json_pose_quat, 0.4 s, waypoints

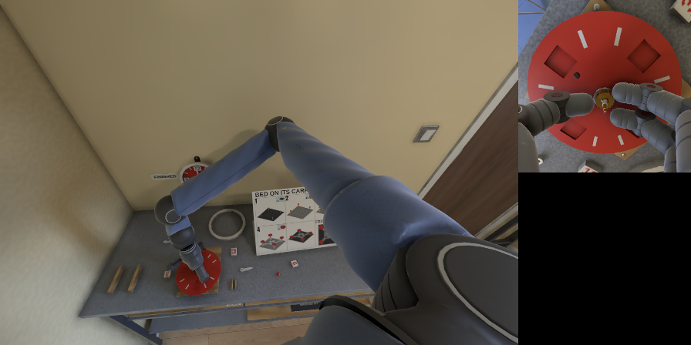R 556 0 41, 0 0 -100, 98 21 0, 17, tips 0 -23 159, 15 17 160, -15 17 161. Base. Camera 132 -46 841, 67 -38 -63, -49 -87 0
{"arm": {"position": [0.556, 0.000, 0.041], "rotation": [0.002, 0.630, 0.777, 0.001], "gripper": 0.017, "thumb": [0.000, -0.023, 0.159], "index": [0.015, 0.017, 0.160], "middle": [-0.015, 0.017, 0.161]}, "base": [0.000, 0.000, 0.000]}

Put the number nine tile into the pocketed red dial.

{"arm": {"position": [0.556, 0.001, 0.043], "gripper": 0.030, "thumb": [0.000, -0.028, 0.159], "index": [0.015, 0.027, 0.160], "middle": [-0.015, 0.027, 0.160]}}
